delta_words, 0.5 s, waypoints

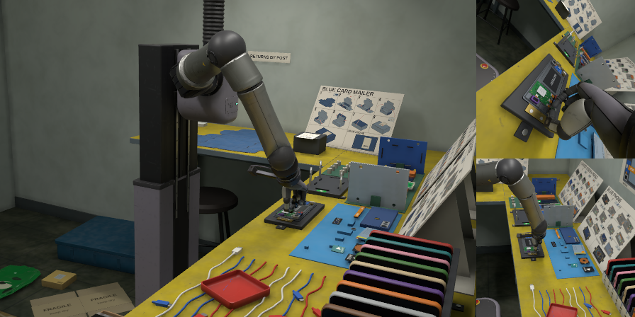R 164 478 1335, 0 100 0, 57 0 82, 0, tips 14 29 90, 16 46 92, 6 37 56, -8 34 50. Base. Camera 515, 1 24 97, 100 -4 0

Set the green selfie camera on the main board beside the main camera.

R left 6 down 11 away 10 ccw 7 open 1t500503499i500497498m500500500r500500500 B500500500
